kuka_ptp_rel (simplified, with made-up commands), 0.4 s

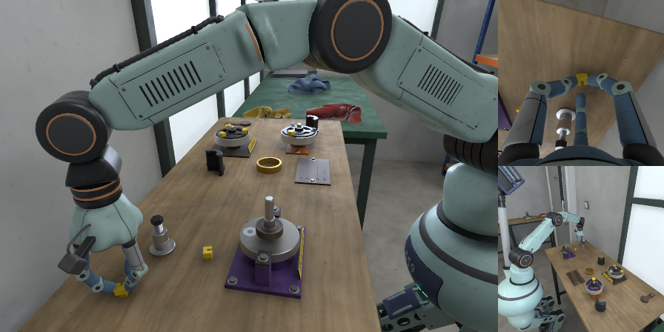R joints -15 43 58 -2 68 45, 601 167 25, 0 1 -100, 87 -49 -1, 24, tips 0 -15 146, 16 10 148, -23 13 147. Torso joints 181. Base. Camera 388 514 388, 3 -90 -44, -100 -1 -3

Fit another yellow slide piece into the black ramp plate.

PTP_REL {A1 -0.03, A2 -1.02, A3 -0.49, A4 0.02, A5 1.49, A6 -0.03}
GRIP(9.3)
